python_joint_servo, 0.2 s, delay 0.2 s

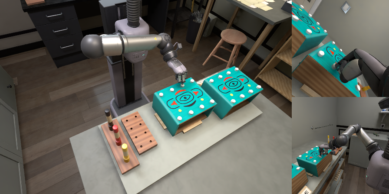R joints 129 31 78 123 -114 -77 100, 461 36 165, 32 9 -94, 95 -1 32, 0, tips 18 37 67, 14 42 105, 5 37 62, -9 34 55. Torso joints 706. Base. Camera 800 -374 708, -50 33 -80, 49 87 4
arm.servo_j([2.252, 0.535, 1.357, 2.148, -1.988, -1.352, 1.739])
arm.gripper.move(0.000)
arm.move_thumb(0.018, 0.037, 0.067)
arm.move_index(0.014, 0.042, 0.105)
arm.move_middle(0.005, 0.037, 0.062)
arm.move_ring(-0.009, 0.034, 0.055)
torso.move(0.706)
base.move(0.000, 0.000, 0.000)

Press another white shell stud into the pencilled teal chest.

arm.servo_j([2.249, 0.380, 1.400, 2.019, -1.937, -1.383, 1.748])
arm.move_thumb(0.019, 0.037, 0.067)
arm.move_index(0.015, 0.039, 0.104)
arm.move_ring(-0.008, 0.034, 0.056)
torso.move(0.707)
